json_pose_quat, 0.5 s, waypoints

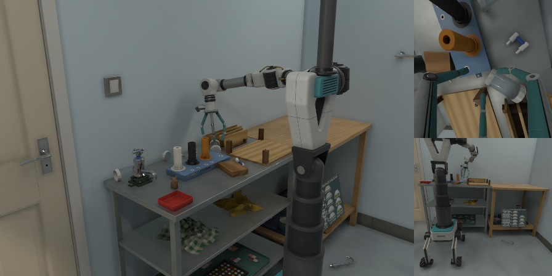R 652 -166 910, -26 13 -96, 64 -72 -27, 79, tips 0 -46 200, 40 23 199, -40 23 199. Base. Camera -604 1181 1506, 66 -68 -30, -72 -69 -1
{"arm": {"position": [0.652, -0.166, 0.910], "rotation": [0.108, -0.921, -0.361, 0.098], "gripper": 0.079, "thumb": [0.000, -0.046, 0.200], "index": [0.040, 0.023, 0.199], "middle": [-0.040, 0.023, 0.199]}, "base": [0.000, 0.000, 0.000]}

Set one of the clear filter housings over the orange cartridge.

{"arm": {"position": [0.642, -0.167, 0.854], "rotation": [0.110, -0.916, -0.372, 0.103]}}
